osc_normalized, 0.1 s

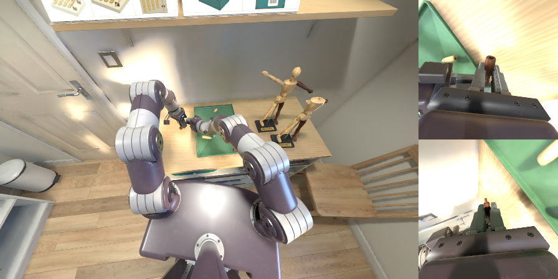R 557 228 86, 51 74 -44, -25 -36 -90, 15. L 516 256 93, 1 -19 -98, 45 88 -16, 18. Base. Camera 11 12 801, 51 8 -86, 15 -99 0

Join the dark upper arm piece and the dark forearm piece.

[0.008, -0.005, 0.001, -0.002, 0.001, -0.004, 1.00, -0.009, 0.003, -0.001, 0.000, 0.006, -0.002, 1.00, 0.000, 0.000, 0.000]
